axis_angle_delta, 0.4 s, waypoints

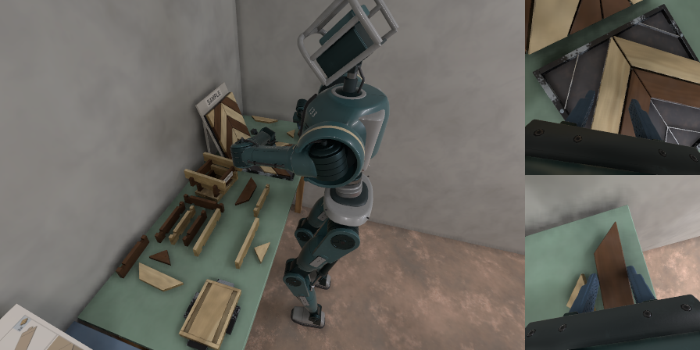R 237 -600 46, -3 -47 -88, -100 6 1, 47. L 392 -229 52, 28 -37 -88, -71 -70 7, 56. Base. Camera 41 801 837, 24 -73 -64, -95 -31 -2

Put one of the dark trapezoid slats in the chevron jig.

right position: 0.0 0.0 1.6; rotation: 0.02 0.95 -0.30 0.1; gripper: 3.7
left position: 0.0 0.0 1.2
base: 0.0 0.0 0.0
